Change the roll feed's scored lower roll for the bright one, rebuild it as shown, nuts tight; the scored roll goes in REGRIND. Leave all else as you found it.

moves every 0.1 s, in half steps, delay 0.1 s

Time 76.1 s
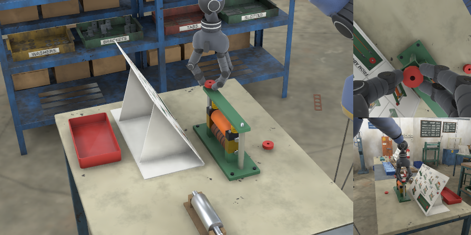C532 R519709634499600501599501490024t500474676i515520677m485520677e545598738

R508494500500406500500e508494502
R508496500500406500500e508492502
R510496500502404500500e504492499
R508494500502404500500e505492497
R508496500502404500500e506492499
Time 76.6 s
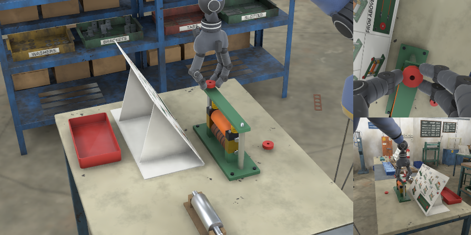C532 R518709634499600500576501565023t500475676i515520677m485521677e547595738

R510496500502404500500e506492499
R508494500502406498500e506492499
R508496500502406498500e507492497
R508496500500404500500e508492500
R508494502500404500500e508490500
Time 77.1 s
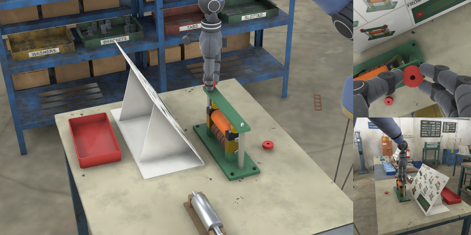C532 R519709634499600500487500599023t500475676i515521677m485521677e550591736

R508496502502406500500e507490497
R508496500502406500500e507492495
R508494500502408500500e502500502
R506494501500410500500e495508505
R506496501500410498500
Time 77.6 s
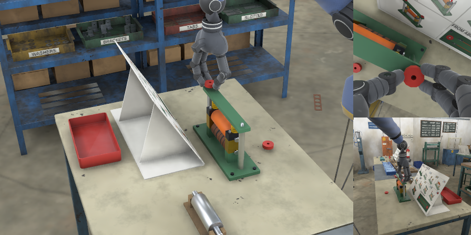C532 R519709634498600500420499560023t500477676i515523677m485522678e551589736

R506496501502408498500
R504496501502418500500e507490495
R504496499500454500500
R504494499500486500500
Rt500530487i500477492
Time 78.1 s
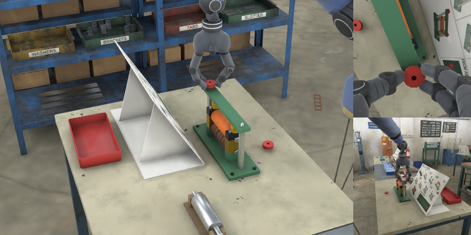C532 R519709634499600501400499509023t500477676i515523677m485523678e553587735

hold
hold
Rt500527488i500479492m500478491e492514508
R504494499t500512496i500490497m500489497
R502492498t500499500i500500499m500499500e490514508
R504492499500506500500t500498500i500502500m500501500e492512508
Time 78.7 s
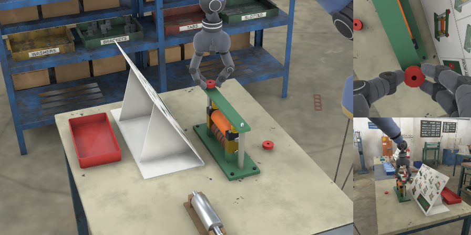C532 R519709634499600501400499509025t500477676i515524678m485524678e552589735

R504494499500540500500t500498500i500503500m500503500e492512508
R504494499500576500500t500497499i500503500m500503499
R502496500500592500500t500493500i500506500m500506499e488516508
R502500500498594500500i500506500
R502498498498594500500i500504500m500504500e488518510
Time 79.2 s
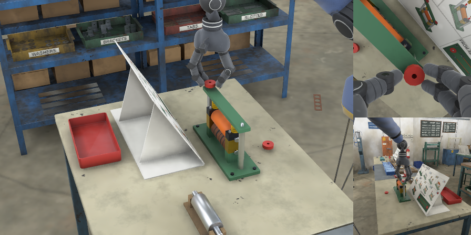C532 R519708634499600501421499562037t500470676i515530678m485529678e549592737

R502498500500594500500i500501500m500501500
R502498498500594500500e489514504
R502498498500594500500
R504496499500594502500e490516506
R504498499500594502500
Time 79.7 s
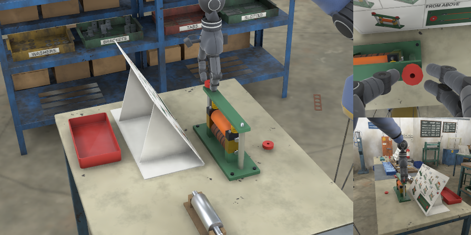C532 R519708634499600501499499600042t500468677i515532678m485532678e547596738

R502498498498594500500e490516508
R502498500498594500500
R502498500500594500500e490514506
R502498498500594500500
R503496497500594500500e491514504
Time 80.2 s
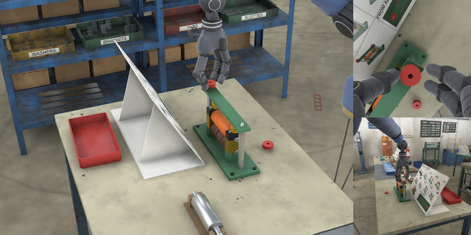C532 R519709634499600500584501555042t500468677i515532678m485532678e545599739

R504498499500594500500
R504498501500594500500e492514506
R502498500498594500500
R502496498498594500500e492512506
R502498498500594500500
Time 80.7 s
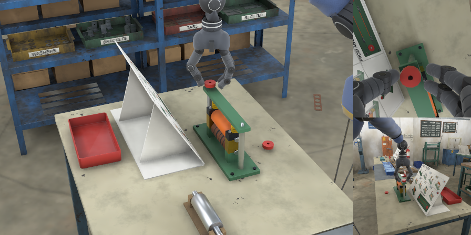C532 R519709634499600500597501477042t500467677i515532678m485532678e543602740

R502498498500594500500e491512502
R502498500500594500500
R504496501500594502500e492514506
R504498499498594502500
R502498498498594500500e495514505
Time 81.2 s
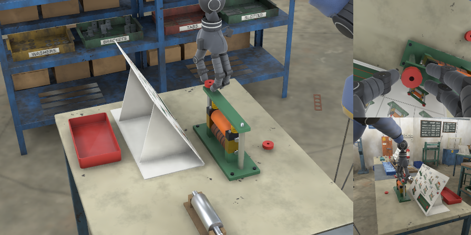C532 R519709634499600501542501409042t500467677i515532678m485532678e541605741

R502498498498594500500
R502496498500594500500e493512503
R502498498500594500500
R502498498498594500500e493512505
R504498501498594500500
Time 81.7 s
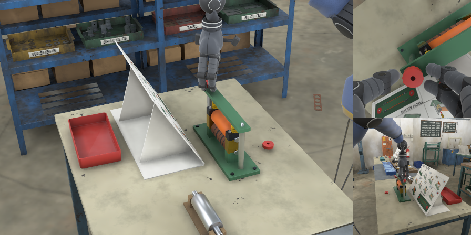C532 R519709634499600501447500415042t500467677i515532678m485532678e539607741

R504496501498594500500e495512505
R502498498500592500500
R502498498500562500500
hold
hold
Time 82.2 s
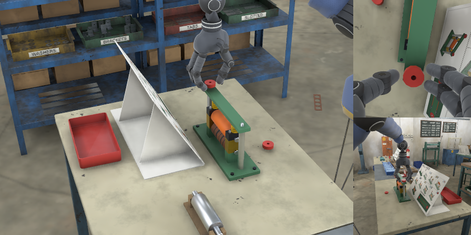C532 R519709634499600501407500463042t500467677i515532678m485532678e538609741

hold
Rt500507500i500493500m500494500e503498503
R504496499t500512500i500488500m500488500e508490502
Ri500488500e508490502
Rt500506498i500495499m500495499
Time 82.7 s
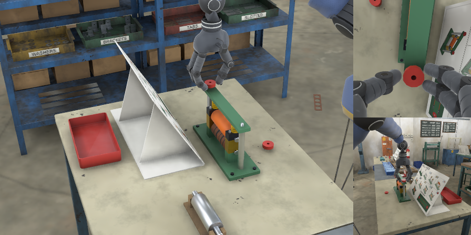C532 R519709634499600501407499463027t500475677i515524679m485525679e540607741

Rt500515493i500489495m500488495
Rt500525488i500481492m500480492
Rt500528487i500478491m500478491
Rt500529486i500477491m500477491
R502494498500488500500t500528487e506492501
